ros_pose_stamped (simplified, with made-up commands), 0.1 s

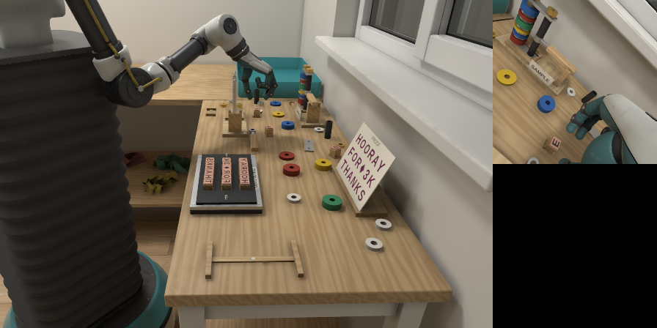R 487 -337 132, 2 -2 -100, 77 -64 2, 33, tips 15 23 124, 24 71 126, 6 70 125, -10 40 66, -22 39 59. Base. Camera -394 -1009 473, 69 56 -46, 64 -77 2
pose: {position: {x: 0.4872, y: -0.3372, z: 0.1322}, orientation: {x: 0.904, y: 0.427, z: 0.004, w: 0.010}}
gripper: {position: 0.0327}
thumb: {thumb_x: 0.0152, thumb_y: 0.0229, thumb_z: 0.1242}
index: {index_x: 0.0240, index_y: 0.0710, index_z: 0.1255}
middle: {middle_x: 0.0060, middle_y: 0.0704, middle_z: 0.1252}
ring: {ring_x: -0.0099, ring_y: 0.0401, ring_z: 0.0659}
little: {little_x: -0.0215, little_y: 0.0391, little_z: 0.0592}
base: {forward: 0.0000, left: 0.0000, turn_left: 0.000}

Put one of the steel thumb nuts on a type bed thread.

pose: {position: {x: 0.4863, y: -0.3369, z: 0.1326}, orientation: {x: 0.904, y: 0.427, z: 0.005, w: 0.011}}
gripper: {position: 0.0330}
thumb: {thumb_x: 0.0154, thumb_y: 0.0227, thumb_z: 0.1242}
index: {index_x: 0.0241, index_y: 0.0712, index_z: 0.1257}
middle: {middle_x: 0.0059, middle_y: 0.0706, middle_z: 0.1252}
little: {little_x: -0.0214, little_y: 0.0391, little_z: 0.0593}
base: {forward: 0.0297, left: 0.0111, turn_left: 0.017}
